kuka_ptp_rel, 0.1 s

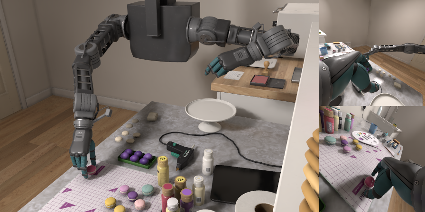R joints 78 -3 -93 34 -110 43 -147, 740 45 24, -1 9 -100, 97 25 1, 33, tips 15 14 124, 15 80 125, 6 44 74, -10 40 66. L joints -32 81 46 104 140 -78 -12, 404 372 294, -31 -62 -72, -83 55 -12, 32, tips 15 -14 124, 15 -79 126, 6 -44 74, -10 -40 66. Torso joints 394. Base. Camera 1382 612 637, -82 -38 -43, -41 91 -3

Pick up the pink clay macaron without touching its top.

R: GRIP(33.2)
L: PTP_REL {A1 0.00, A2 0.03, A3 -0.02, A4 0.01, A5 0.02, A6 0.05, A7 -0.01}
L: GRIP(31.9)
